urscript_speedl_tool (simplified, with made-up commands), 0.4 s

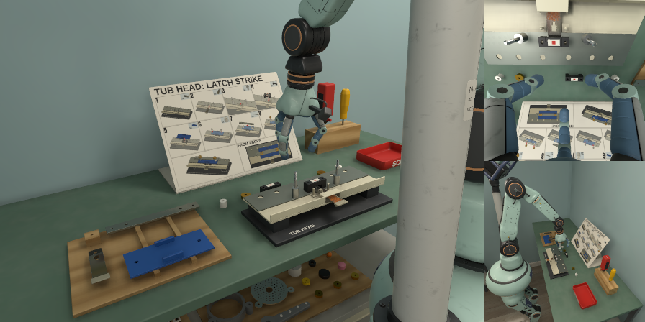R 111 282 749, -7 99 12, -100 -7 1, 74, tips 0 -45 146, 39 22 147, -39 23 147. Base. Camera 422, -2 39 92, 100 4 0

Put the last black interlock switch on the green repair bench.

speedl(in_tool([0.066, -0.086, 0.045, -0.02, -0.04, 0.02]), a=5)
rq_move(122)
set_thumb([0.000, 0.000, 0.000])
set_index([0.000, 0.000, 0.000])
set_middle([0.000, 0.000, 0.000])
set_base([0.000, 0.000, 0.000])
